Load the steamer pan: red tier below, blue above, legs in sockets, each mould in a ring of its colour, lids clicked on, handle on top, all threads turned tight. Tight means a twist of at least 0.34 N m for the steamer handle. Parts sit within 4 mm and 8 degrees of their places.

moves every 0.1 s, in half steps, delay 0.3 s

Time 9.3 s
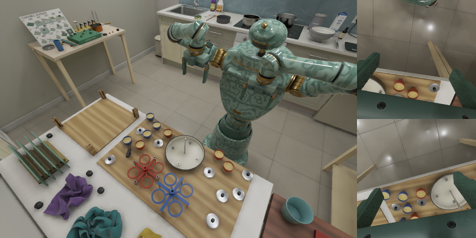C547 R522612426500600500580500440110e498581490 L593629397501600500579500439110e656572361

hold
R501492502 L501492502e505484509
R504476503e509470509 L502478504e513462520
R505460504498500501500e516450514 L505462504498500501500e516446526
R505456504e517446511 L504456503e513442525
R500462500e513452507 L500460500e508448520
R496476497e508466503 L496474497e505462513
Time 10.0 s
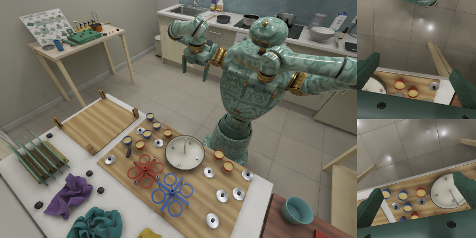C547 R522609426500600500580500440110e499578491 L593626397501600500579499439110e657568363

R496490497502500499500e504482500 L498490496502500499500e504480507
R499500498
L500500500
hold
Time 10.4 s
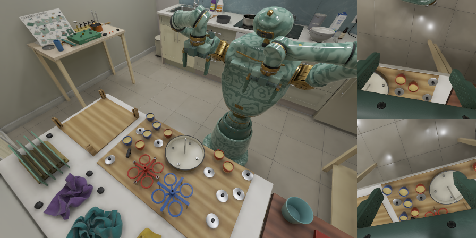C547 R522602426500600500580500440110e502568493 L593618397501600500579499439110e659557368

hold
hold
B501498501
B504495502
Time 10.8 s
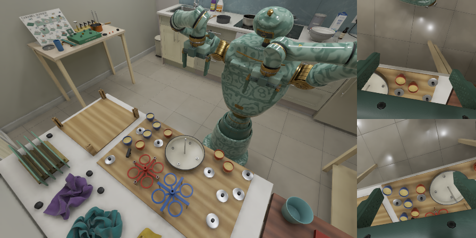C547 R522602426500600501580501440110e502567492 L593619397501600500579499439110e659556368

B507491502
B509488503
B511485505
B514482506
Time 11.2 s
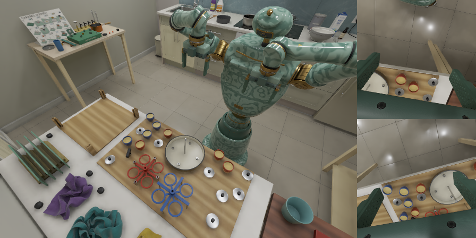C547 R521602425500600501580501440110e501567492 L592618397501600500579500439110e659556368

B516479506
B518476507
B520474508
B521472509
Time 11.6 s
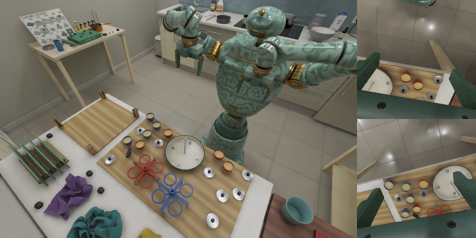C547 R513602424500600501581501441110e492567490 L584618396501600500580500440110e652556368

B523469509
B525467510
B526467510
B526465510
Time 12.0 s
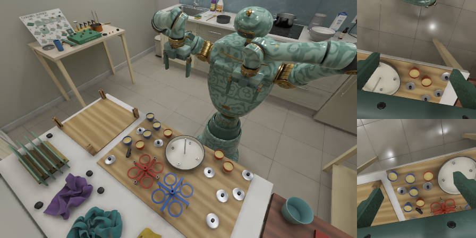C547 R499602421500600501582501443110e478567487 L571618395501600500582500442110e640556369

B526465511
B528464511
B528464511
B528463511
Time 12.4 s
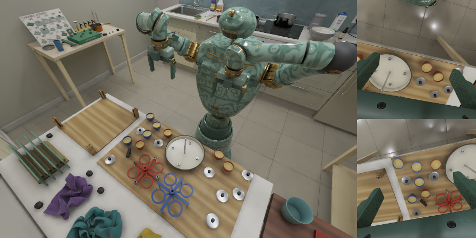C547 R481602417500600501584501446110e458567483 L554619394501600500584500445110e625556369

B527464511
B526466511
B526466510
B525467510
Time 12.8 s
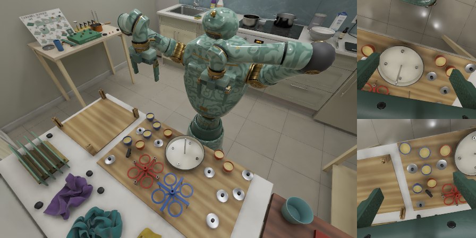C547 R463602412500600501586501449110e438567477 L537619391501600500585499448110e608556369

B523469509
B522471509
B520474508
B518476507
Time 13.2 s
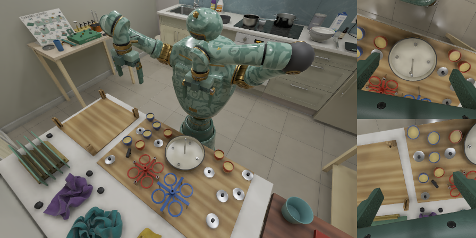C547 R446602407500600501588501452110e419567471 L521619388501600501587499451110e592556369

B516479506
B514481506
B512484505
B509488504
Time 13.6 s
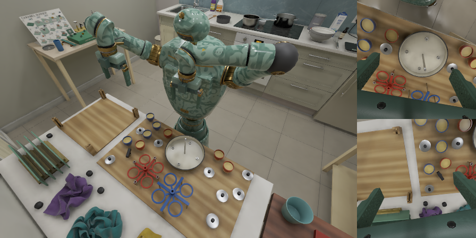C547 R434602402500600501589501454110e404567465 L509619386501600501588499453110e580556368

B507491503
B505494502
hold
hold
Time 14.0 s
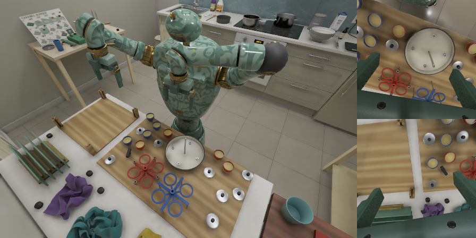C547 R427602400500600501589500455110e396567462 L502619384501600501589499454110e573556367

hold
hold
hold
R506510490502504499500 L511506490
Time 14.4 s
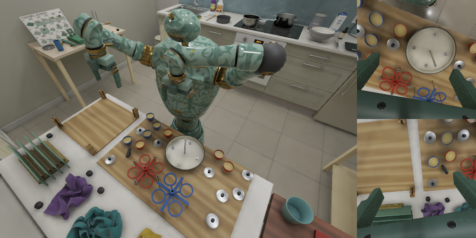C547 R426602399500600501589501455110e394567461 L501618384501600501589499454110e571556367

R514522479504512498460 L524516476500502500460
R526540459507520496460 L541530457500506500460
R534556444510526493460 L556542442500506500460
R537564436510530493468 L564548433500506500462
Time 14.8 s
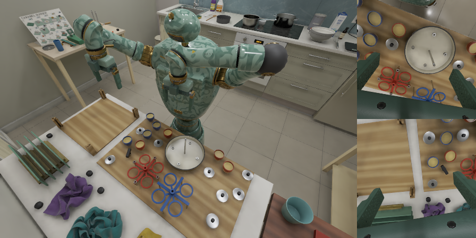C547 R427604398500600502588500453107e394568460 L502620382501600500589499454109e572557367

R538566435510532493500 L564548433500508500500
R541568436509532491500 L564550436498508501500
R542570433508532489500 L567552434497508499500
R540568434506532490500 L564548433499506498500
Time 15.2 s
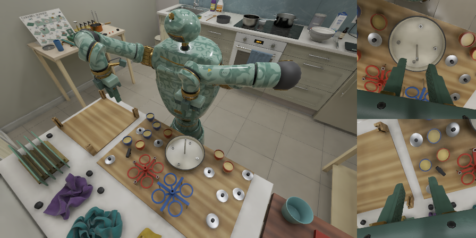C547 R434616386506599509577501436038e396573447 L515629369500600501586500450032e585567362

R540568434506532490500 L563548431500506500500
R541568431505534488500 L563550431498508501500
R541568431504534487500 L566550432497508499500
R539568432503532487500 L566548432497506499500
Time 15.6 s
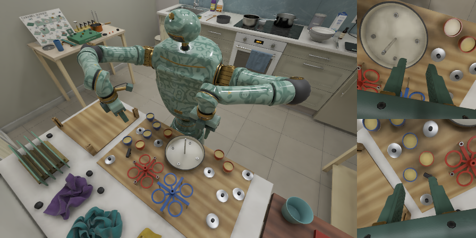C547 R443632371516598513559501419038e402583431 L529640354500600501584500445032e600581360

R540568430503532487500 L563550431497506499500
R540566430503532487500 L563550431498508501500
R540568430503532487500 L565548430500508500500
R539568432501532488500 L565548430497506499500
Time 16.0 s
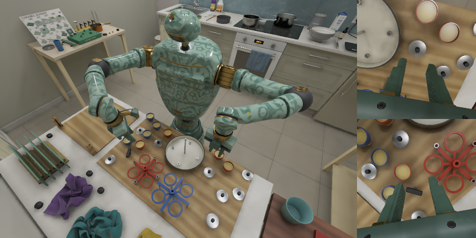C547 R453647356528595512537501407038e410595419 L544652339500600500580500441032e611593364

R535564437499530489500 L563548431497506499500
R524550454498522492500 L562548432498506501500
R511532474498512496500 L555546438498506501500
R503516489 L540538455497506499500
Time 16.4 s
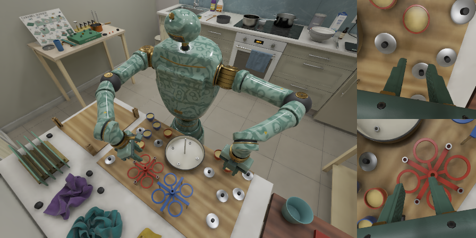C547 R462662341539592507514501401038e422608409 L559663324500600501577500436032e617601366

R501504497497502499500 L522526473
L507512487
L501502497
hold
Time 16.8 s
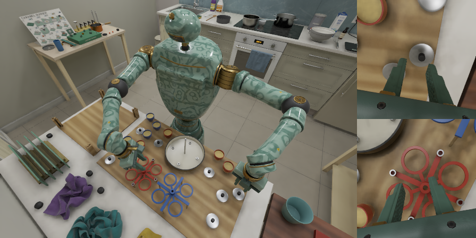C547 R464669336542591503506501400038e430614406 L569673313500600501574501433032e617605366

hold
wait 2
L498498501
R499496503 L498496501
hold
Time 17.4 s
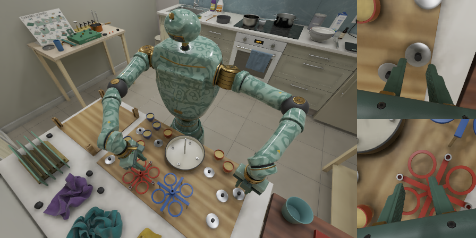C547 R464669336542591502506500400038e430614406 L570674312500600500574500433032e617606366

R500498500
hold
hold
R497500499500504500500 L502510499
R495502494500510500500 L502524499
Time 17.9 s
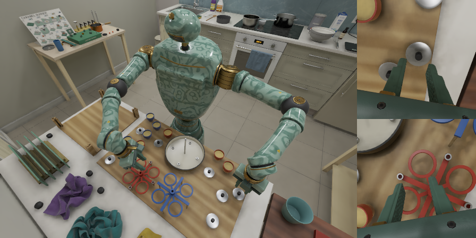C547 R464668336542591502506500400038e429614406 L570674312500600500574500433032e617606366

R491506487500520500500 L503540496
R488508481500528500500 L503550496
R486510478500530500500 L502542499e492504493
R487514480500528500500 L500526500
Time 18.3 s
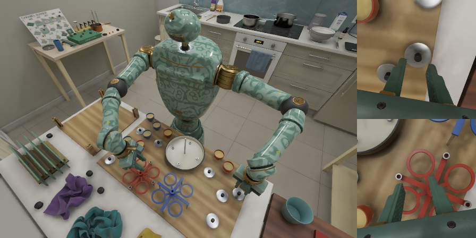C547 R464669335542591501502500400038e429614407 L570677311500600500574500433032e616606366

R491524487500520500500 L500510500
R494534492500512500500
R498532496498506501500
R500524500
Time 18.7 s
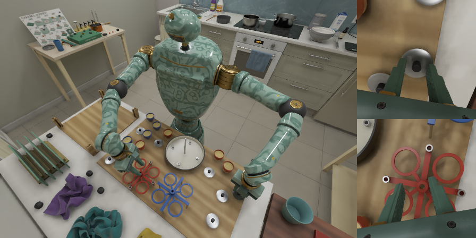C547 R461671331542591492481500402038e429616407 L570686311500600500574500433032e615608364

R498514501
hold
hold
R501498502500500500462 L501500502500500500468
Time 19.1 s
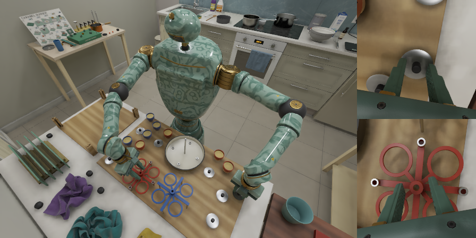C547 R460678329541591489475500403038e430620407 L570686311500600500574500433032e615608364

hold
hold
hold
R498496501 L501496502
